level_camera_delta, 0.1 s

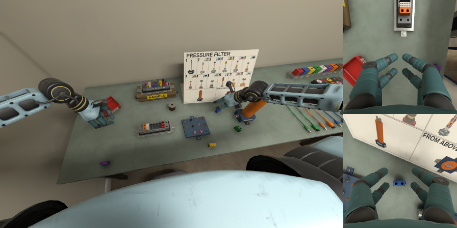R 292 541 411, -23 88 42, 88 0 48, 48, tips 19 -32 131, 19 32 131, -19 32 131, -19 -32 131. L -299 476 256, 24 97 4, 17 0 -98, 9, tips 19 13 131, 19 -12 131, -19 -13 131, -19 13 131. Base. Head -11 58. Camera 617, 0 85 52, 100 0 0

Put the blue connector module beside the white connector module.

R500505500500499500499t500500500i500500501m500500501r500500501 L500500500500500500501t500500500i500500500m500500500r500500500 B500500500
